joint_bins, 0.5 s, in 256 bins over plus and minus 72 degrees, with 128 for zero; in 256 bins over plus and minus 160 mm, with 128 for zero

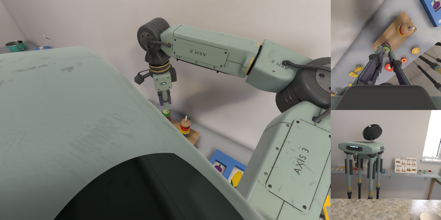R joints -10 114 -80 105 -69 98 -39, 436 411 174, 11 -5 -99, -42 -91 0, 16. Torso joints 618. Base. Camera 202 68 550, 40 59 -70, 83 -56 0

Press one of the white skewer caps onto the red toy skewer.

128 127 127 129 127 127 128 1 128 128 128 128
